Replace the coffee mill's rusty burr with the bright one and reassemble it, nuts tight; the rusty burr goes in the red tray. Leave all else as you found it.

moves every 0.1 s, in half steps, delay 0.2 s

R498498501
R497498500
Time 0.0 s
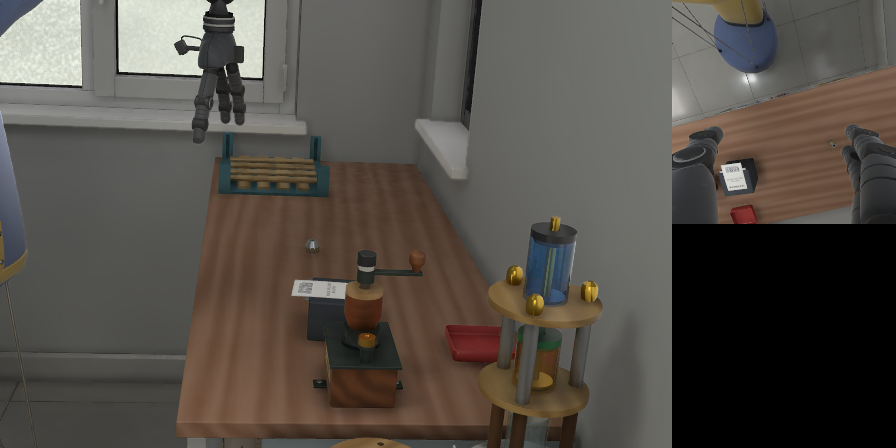C518 R448601717500600500523500597152t500408677i515590678m485590678e420496611

R495498494 B501501502
R495498488500502500500 B502503503
R496498485 B504504505
R491498484500502500500 B505505506
R489498478500504500500 B505506508
R488498473500504500500 B506507509
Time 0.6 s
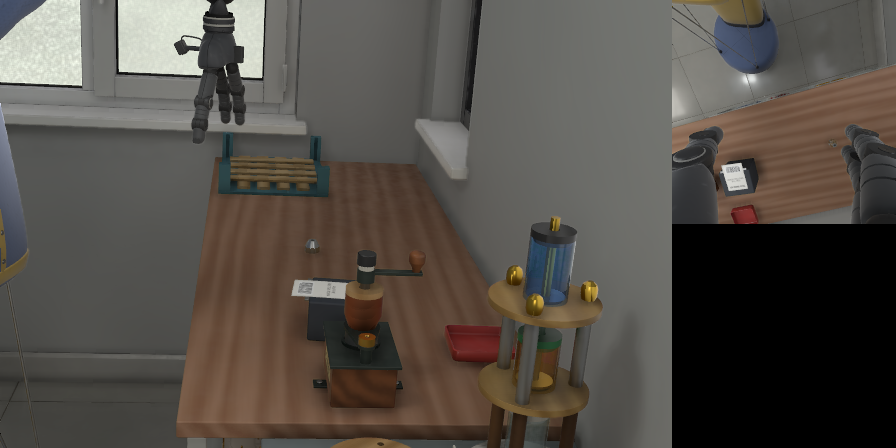C518 R448600717500600500523499597152t500408677i515590678m485590678e423496609

R488498471500504500500 B507508510
R488500468500504500500 B508510511
R487500463498504501500 B509510513
R486498462498506501500e497496463 B509511513
R484498459500506500500 B509511514
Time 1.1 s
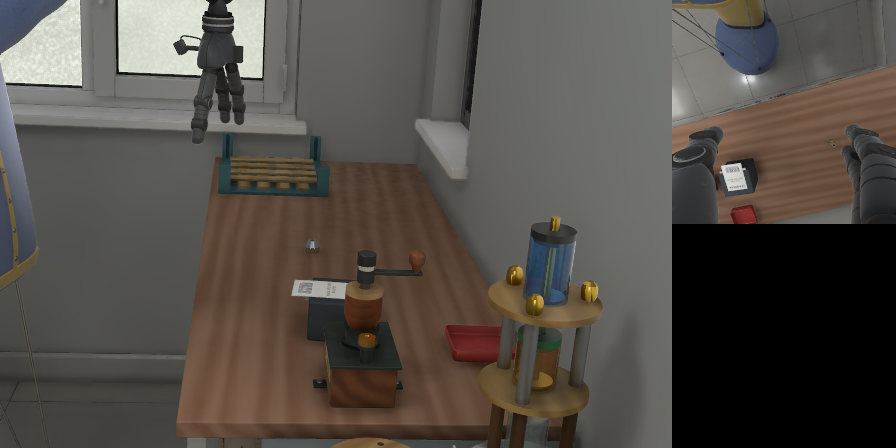C518 R448600717501600501524499597152t500408677i515590678m485590678e431496608

R482498457500506500500 B510512514
R484498456498506501500 B511512515
R485498458498506501500 B511512515
R484498456498506501500 B510512515
R484498456497506500500e496498459 B510512515
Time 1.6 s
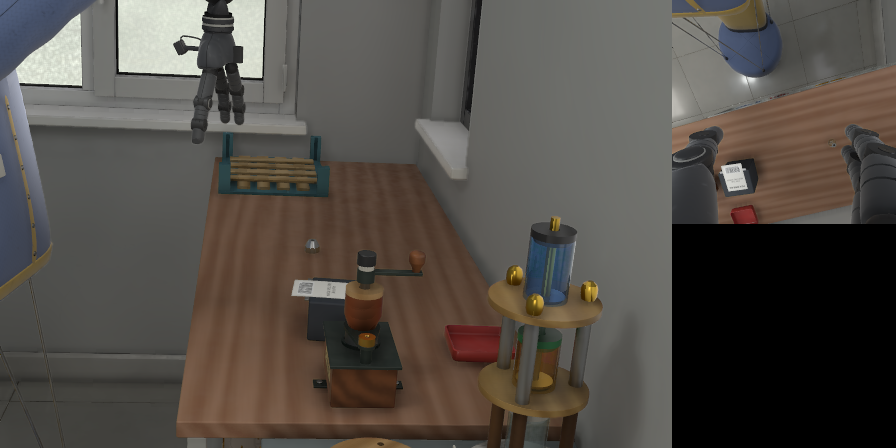C518 R448600717500600501524499597152t500408677i515590678m485590678e441496607

R482498457499506498500e495496460 B510512515
R484498459500506500500e498500457 B510512514
R486498462 B509511513
R487498466498504501500 B509510513
R486498468498506501500 B508509512
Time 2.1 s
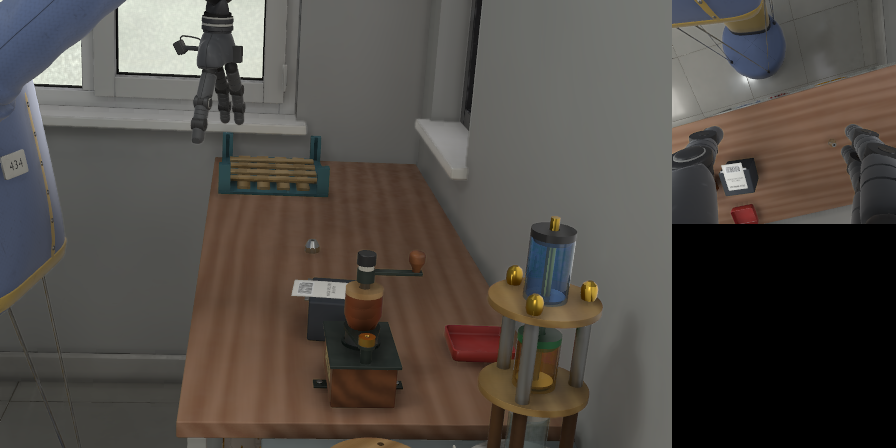C518 R448600717501600501524499597152t500408677i515590678m485590678e450496607

R488498471 B507508510
R488498473500504500500 B507508509
R489498478 B506507508
R493500482498502501500 B505505507
R492500488 B504504506
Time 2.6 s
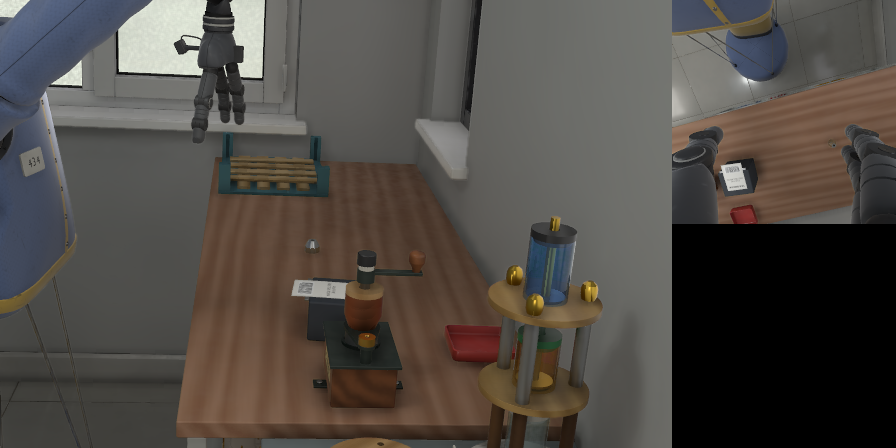C518 R448600717501600501524499597152t500408677i515590678m485590678e457497607

R494498492500502500500 B502503504
R495498497 B501502502
R496498498
hold
hold
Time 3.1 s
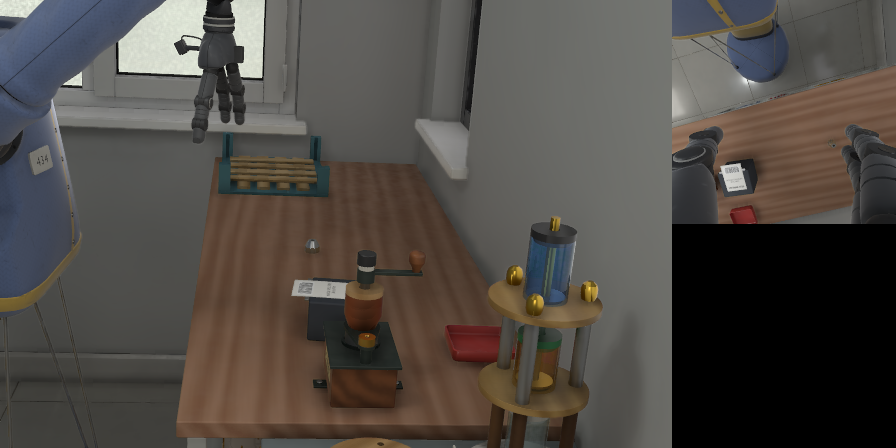C518 R448600717500600501524499597152t500408677i515590678m485590678e459497608

hold
R505500493500498500500t500501500i500499500m500499500e492494488
R512500480500496500500t500510500i500490500m500490500e482484473
R523500459500494500500t500512500i500488500m500488500e474480454
R534500445500490500500t500511499i500489499m500489499e478492440
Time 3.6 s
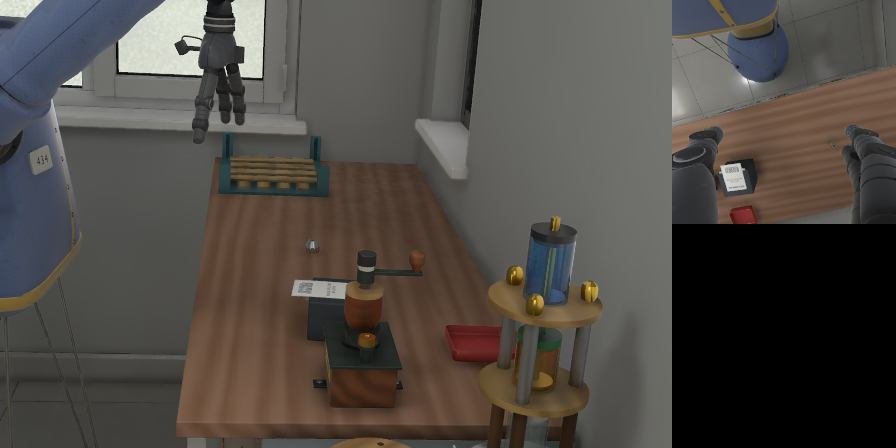C518 R449601715500600501522499597152t500409677i515589678m485589678e457495605

R546502430500488500500t500508499i500490499m500490499e488506427
R551504420500488500500t500507500i500489500m500489500e491512421
R552504416499488498500t500506500i500488500m500488500e488514421
R552504419499486498500t500506500i500488500m500488500e486514425
R552502419499486498500t500507500i500488500m500488500e479508432
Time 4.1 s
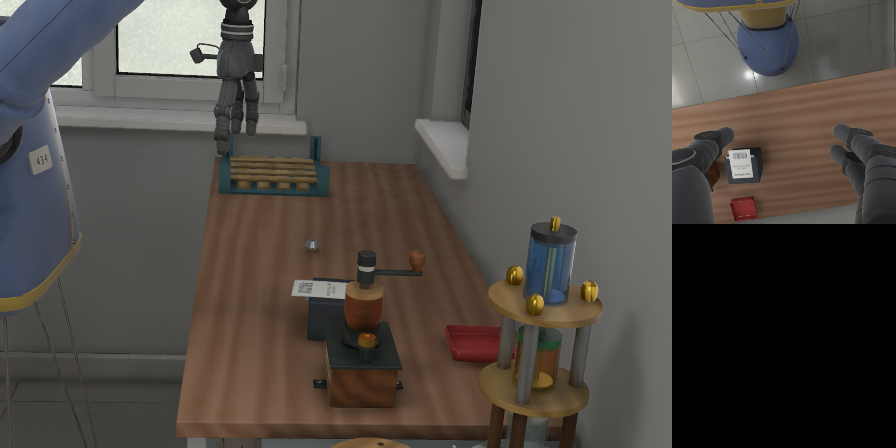C518 R461602697500600501512499599122t500425677i515570678m485570678e453496585

R552502419499486498500t500508500i500488500m500488500e457486440
R552504419499486498500t500508500i500488500m500488500e455486444
R552502419499486498500t500509500i500488500m500488500e469502445
R554504418499488498500t500509500i500488500m500488500e479514444
R554504418499488498500t500510500i500488500m500488500e482516447
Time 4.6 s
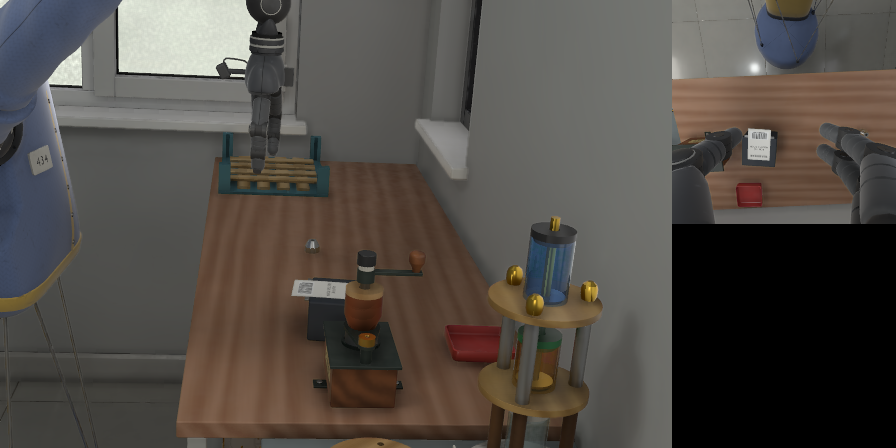C518 R476603673500600501498499600093t500436677i515552678m485552678e444496567

R552502419499486498500t500510500i500488500m500488500e483516452
R551502418497486497500t500510500i500488500m500488500e482516455
R551504418497486497500t500511500i500489500m500489500e485516458
R552504419497486500500t500512500i500495500m500495500e486516462
R552504419497488500500t500512500i500496500m500496500e487514466
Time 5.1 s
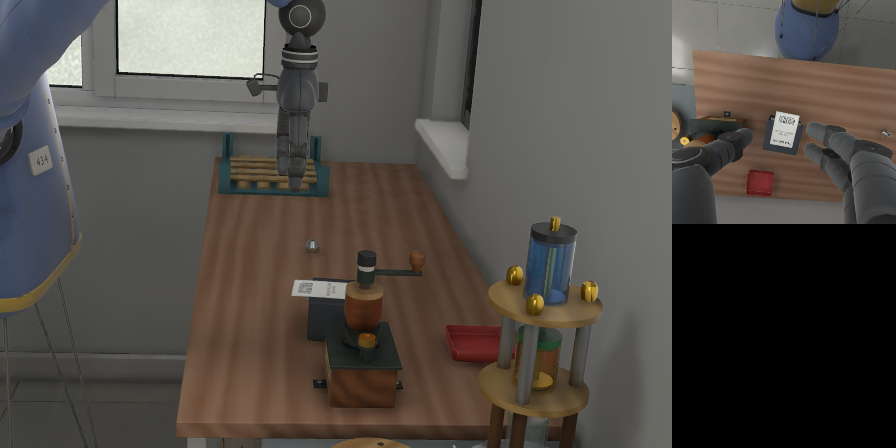C518 R492605650500600501485499599061t500451677i515535678m485535678e438500553

R552504419497488497500t500512500e487514469
R554502418497486497500t500504499i500495499m500495499e488514471
R552502419499486498500t500514496i500487497m500487497e491514474
R552502419499486498500t500504499i500498499m500498499
R552502419497486497500t500514497i500493498m500493498
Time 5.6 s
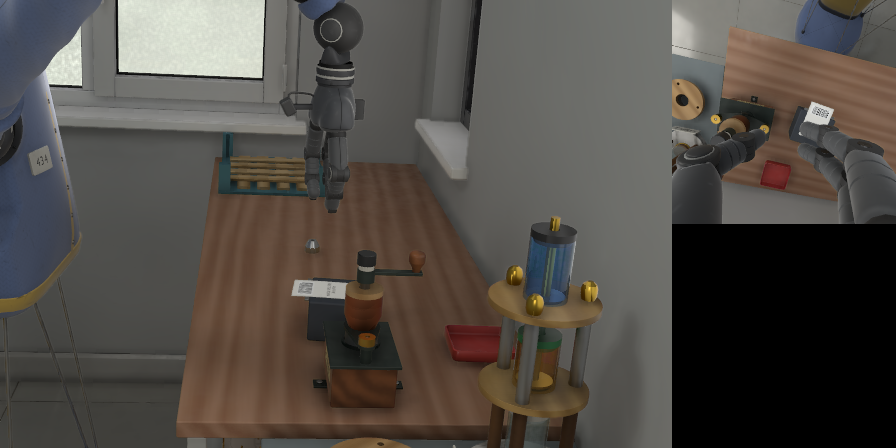C518 R507607626500600501472499596040t500466676i515528678m485528678e434504544

R547502429496488498500t500497502i500507502m500507502
R540500439497490500500e500506494
R528498458499494498500
R516498476499496498500
R505498490
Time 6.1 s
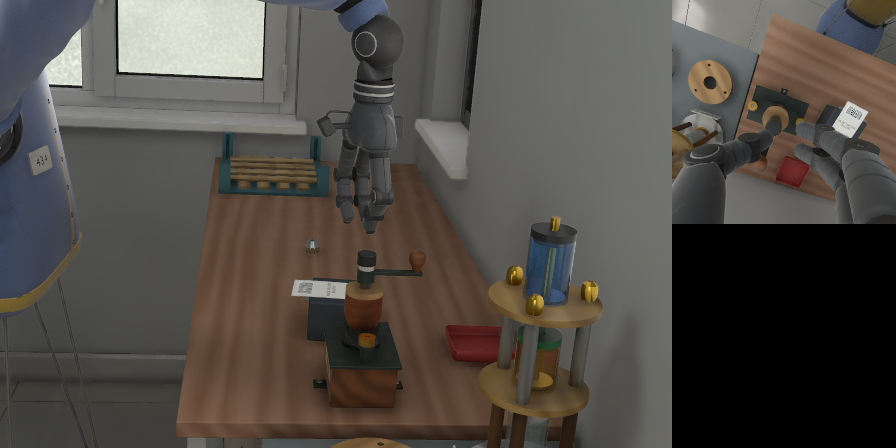C518 R520608606499600501461499592034t500471676i515527678m485527678e433506540

hold
R498496504
R498496504499500498500
hold
hold
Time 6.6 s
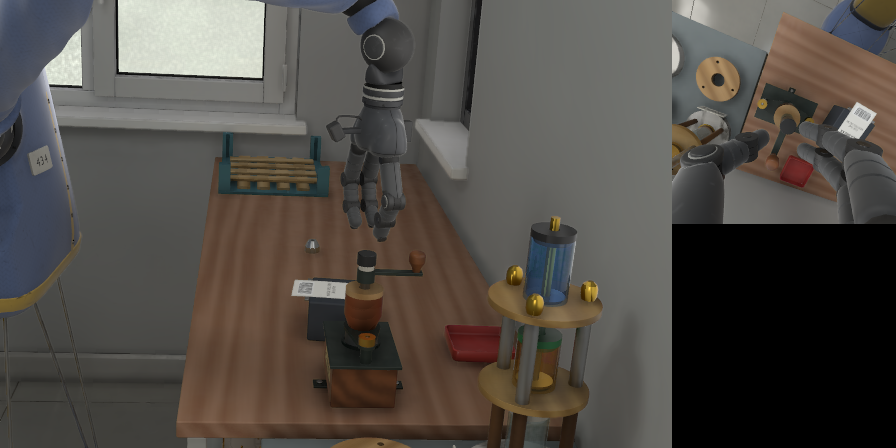C518 R522608603500600500460500592037t500469676i515529678m485529678e433506540

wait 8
R497494505
hold
hold
hold
R490500503
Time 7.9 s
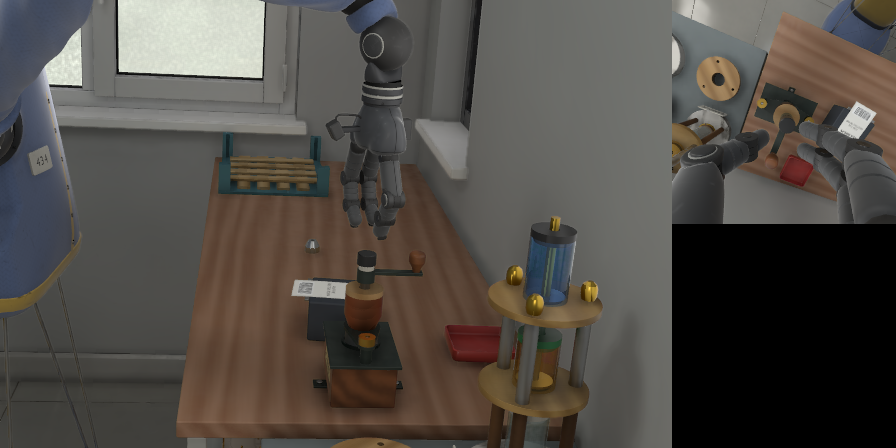C518 R522608604500600500460500592037t500469676i515529678m485529678e433506540

R481504506
R468510509
R458518512
R467530510e496514483
R480538507499500498500
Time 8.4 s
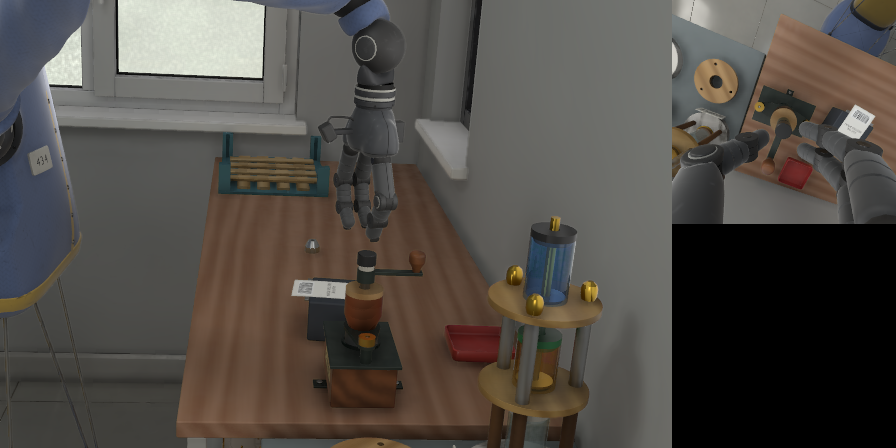C518 R517610605500600500460500592037t500469676i515529678m485529678e431508537

R491532505
R495522504
R498508501
R498500501
hold
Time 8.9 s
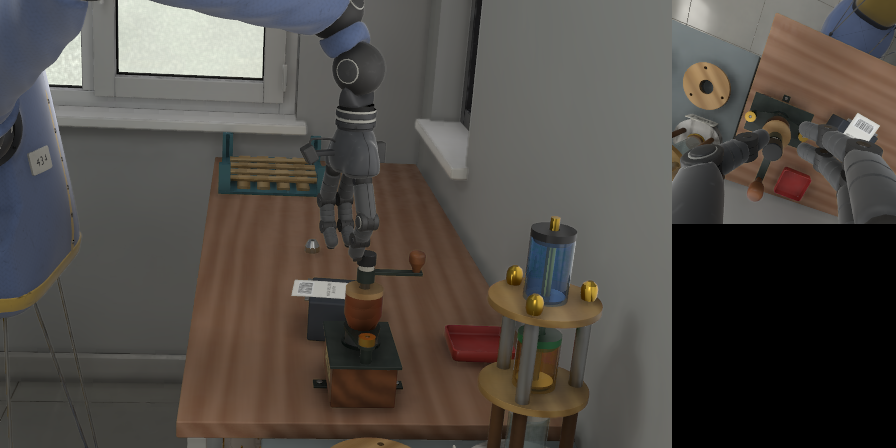C518 R513619606501600499460501592037t500469676i515529678m485529678e432511535

hold
R509496514
R522496526
R536498533
R541498539
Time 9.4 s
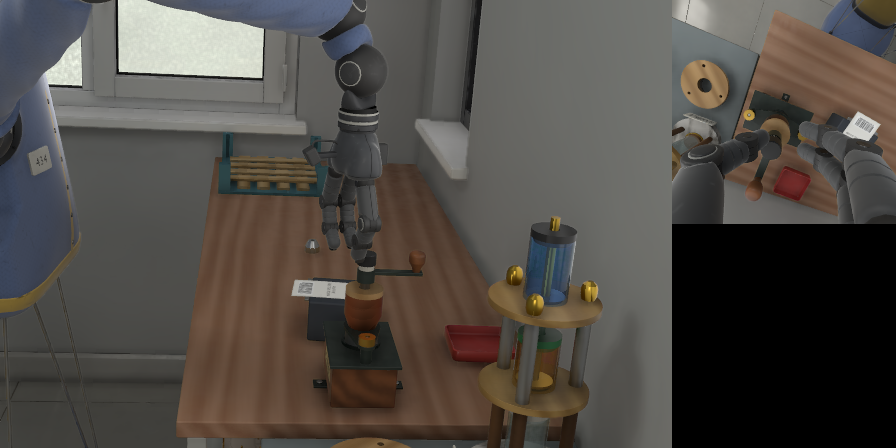C518 R516618608501600499460501592038t500468677i515529678m485529678e435510538

R529504549t500503500e534500537
R507506552t500506500e522500526
R485504526t500509499
R469498492
R460494471t500500499
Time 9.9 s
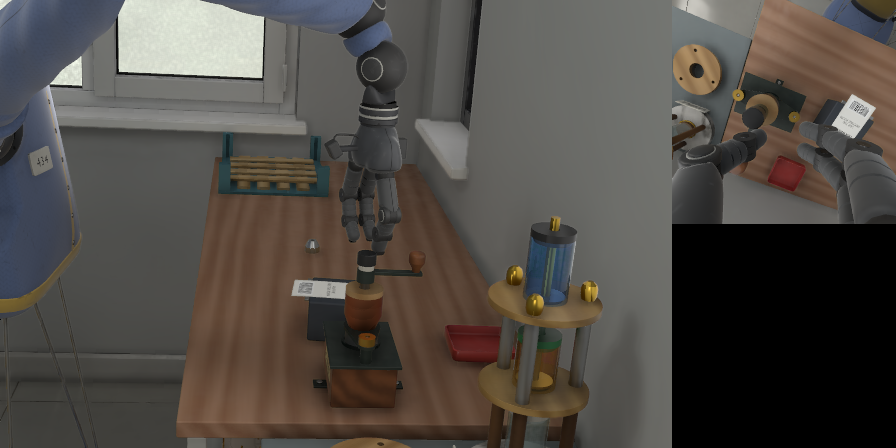C518 R521619618501600498460502592037t500469677i515529678m485529678e441509546

R454498461t500495501
R471500454501500502500t500492502
R491502452t500489503e481510471
R512502477t500486504
R523498512t500496501
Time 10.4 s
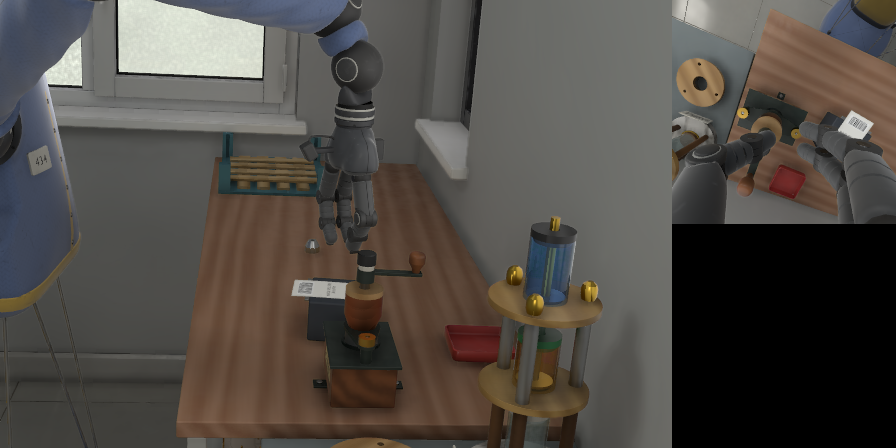C518 R513618608501600500459500591035t500471676i515529678m485529678e433511535

R534496534t500501500
R538496541t500505499
R526500552t500510499
R506504553t500511498e523500527
R485504526t500511498
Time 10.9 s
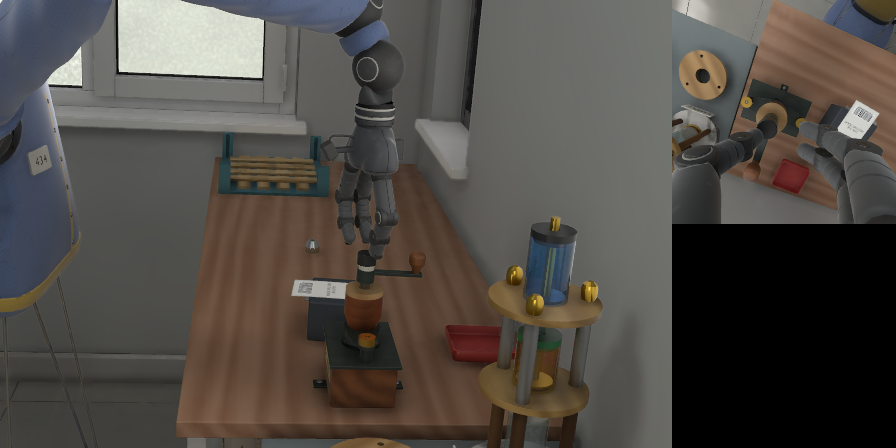C518 R522618616501600499460501591043t500463678i515529678m485529678e440509544

R471498491
R460494471t500499500
R455496462
R471500454t500492503
R491502452t500489504
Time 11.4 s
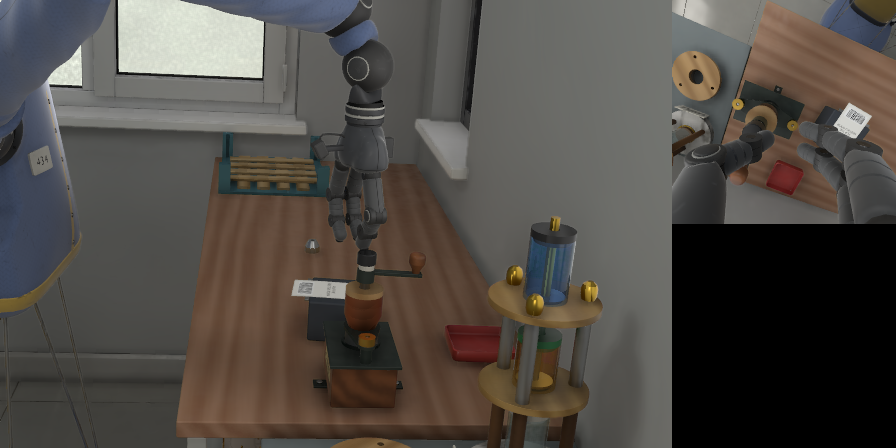C518 R514618613501600500459501591029t500477674i515529678m485529678e435510539

R513502478t500487504e500504497
R524500513t500497501
R534496534t500501499
R538494541t500505499
R526500552t500510498
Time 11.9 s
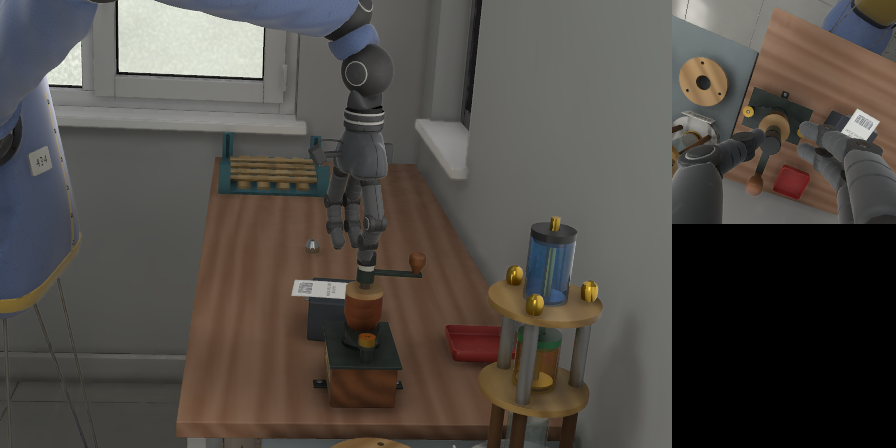C518 R518618609501600500460501592046t500460678i515529678m485529678e436510539

R506504553t500512498
R484502524t500511498e504502502
R471498491t500504499e483502477
R460494471t500499500
R456498464t500494502
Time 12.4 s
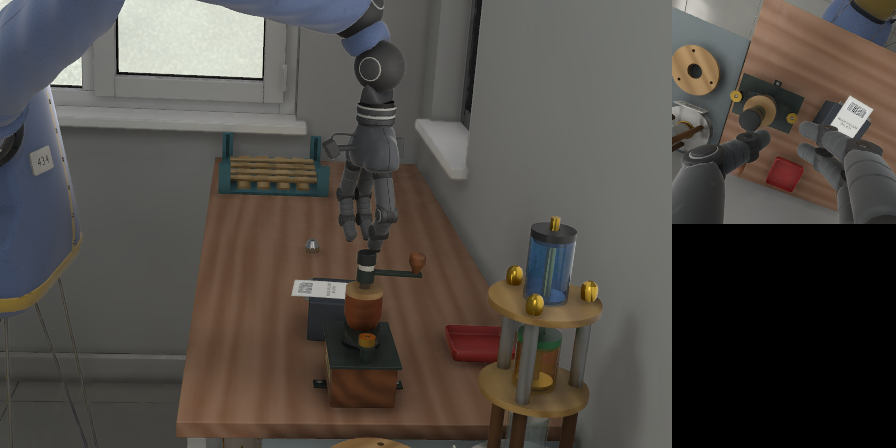C518 R519618617501600499459501591032t500475675i515529678m485529678e440509544

R471500456t500491503
R491502452t500489504
R512502477t500486504
R523500512t500496501
R534496534t500501499e532492538
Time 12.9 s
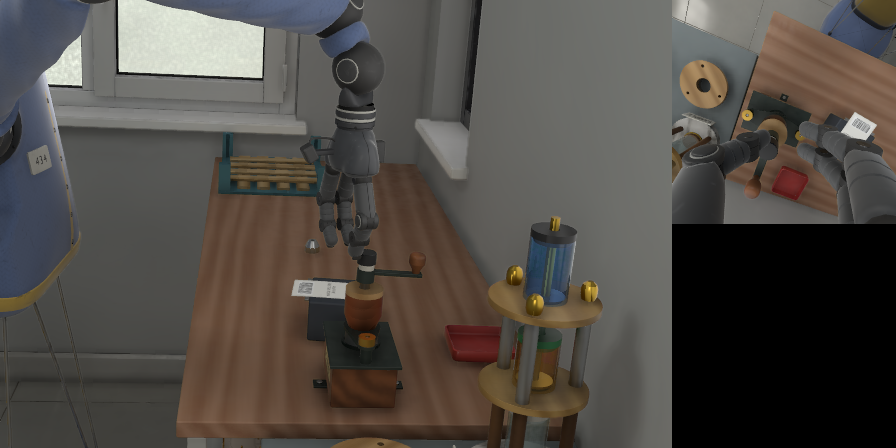C518 R515618607501600500460500591040t500466678i515529678m485529678e434511535

R538496541t500505499
R526500552t500510498
R506502553t500513498
R484502524t500512498
R471498491t500505499
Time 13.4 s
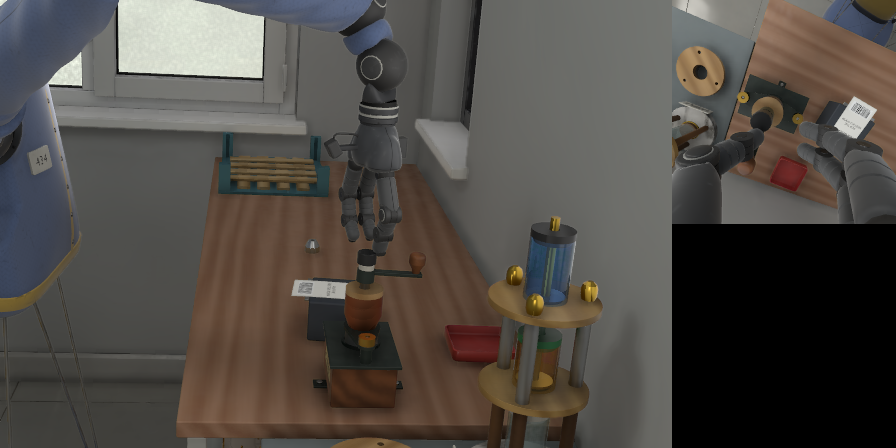C518 R522618617501600499460501591039t500467677i515529678m485529678e442509546

R460496471t500499500e469506463
R456498464t500494501
R471500456t500491503
R491502452t500488503
R512502477t500486504
